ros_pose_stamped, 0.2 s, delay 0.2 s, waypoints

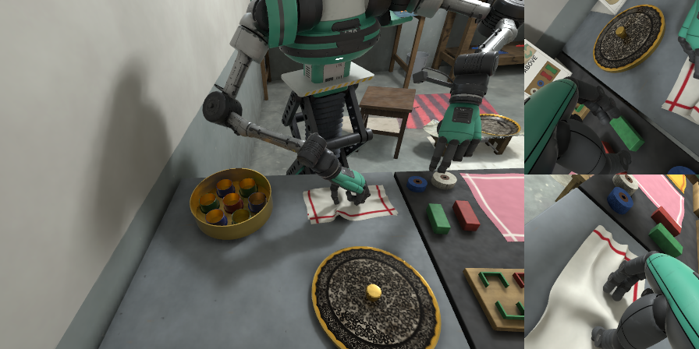R 383 -135 15, 1 0 -100, 33 95 0, 41, tips 15 17 125, 24 75 126, 7 72 125, -10 41 66, -22 39 59. L 462 51 153, -1 0 -100, -71 70 0, 40, tips 15 -19 125, 24 -74 126, 7 -75 125, -10 -40 66, -21 -39 60. Base. Camera 838 -465 586, -75 15 -64, 29 95 -12
right_pose: {position: {x: 0.3830, y: -0.1355, z: 0.0154}, orientation: {x: 0.165, y: 0.986, z: 0.000, w: 0.005}}
right_gripper: {position: 0.0407}
right_thumb: {thumb_x: 0.0149, thumb_y: 0.0175, thumb_z: 0.1247}
right_index: {index_x: 0.0236, index_y: 0.0746, index_z: 0.1258}
right_middle: {middle_x: 0.0066, middle_y: 0.0718, middle_z: 0.1254}
right_ring: {ring_x: -0.0099, ring_y: 0.0407, ring_z: 0.0659}
right_little: {little_x: -0.0215, little_y: 0.0390, little_z: 0.0592}
left_pose: {position: {x: 0.4622, y: 0.0507, z: 0.1528}, orientation: {x: 0.384, y: -0.923, z: 0.000, w: 0.004}}
left_gripper: {position: 0.0400}
left_thumb: {thumb_x: 0.0152, thumb_y: -0.0194, thumb_z: 0.1245}
left_index: {index_x: 0.0240, index_y: -0.0742, index_z: 0.1257}
left_middle: {middle_x: 0.0066, middle_y: -0.0745, middle_z: 0.1248}
left_ring: {ring_x: -0.0099, ring_y: -0.0399, ring_z: 0.0660}
left_little: {little_x: -0.0210, little_y: -0.0388, little_z: 0.0599}
base: {forward: 0.0000, left: 0.0000, turn_left: 0.000}

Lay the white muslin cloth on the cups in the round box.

right_pose: {position: {x: 0.3818, y: -0.1374, z: 0.0112}, orientation: {x: 0.169, y: 0.986, z: -0.003, w: 0.003}}
right_gripper: {position: 0.0254}
right_thumb: {thumb_x: 0.0149, thumb_y: 0.0254, thumb_z: 0.1248}
right_index: {index_x: 0.0236, index_y: 0.0649, index_z: 0.1259}
right_middle: {middle_x: 0.0066, middle_y: 0.0639, middle_z: 0.1254}
right_ring: {ring_x: -0.0099, ring_y: 0.0407, ring_z: 0.0661}
right_little: {little_x: -0.0210, little_y: 0.0397, little_z: 0.0588}
left_pose: {position: {x: 0.4632, y: 0.0500, z: 0.1532}, orientation: {x: 0.390, y: -0.921, z: -0.001, w: 0.004}}
left_gripper: {position: 0.0408}
left_thumb: {thumb_x: 0.0150, thumb_y: -0.0190, thumb_z: 0.1242}
left_index: {index_x: 0.0241, index_y: -0.0747, index_z: 0.1254}
left_middle: {middle_x: 0.0063, middle_y: -0.0749, middle_z: 0.1253}
left_ring: {ring_x: -0.0099, ring_y: -0.0409, ring_z: 0.0651}
left_little: {little_x: -0.0217, little_y: -0.0390, little_z: 0.0595}
base: {forward: 0.0004, left: -0.0005, turn_left: 0.000}
